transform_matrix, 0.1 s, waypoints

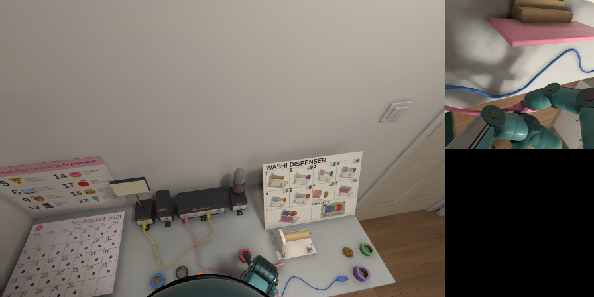R 207 -201 40, -20 -49 -85, -33 -78 53, 22, tips 0 30 107, 13 7 137, -12 7 138. Base. Camera 108 -15 913, 67 -12 -74, -18 -98 0
matrix: 0.922 -0.329 -0.203 0.207 -0.386 -0.782 -0.490 -0.201 0.002 0.530 -0.848 0.040; gripper: 0.022; thumb: 0.000 0.030 0.107; index: 0.013 0.007 0.137; middle: -0.012 0.007 0.138
base: 0.000 0.000 0.000

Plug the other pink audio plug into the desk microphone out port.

matrix: 0.987 -0.136 -0.081 0.234 -0.159 -0.822 -0.546 -0.164 0.007 0.552 -0.834 0.087; gripper: 0.007; index: -0.002 -0.001 0.126; middle: 0.003 -0.001 0.127
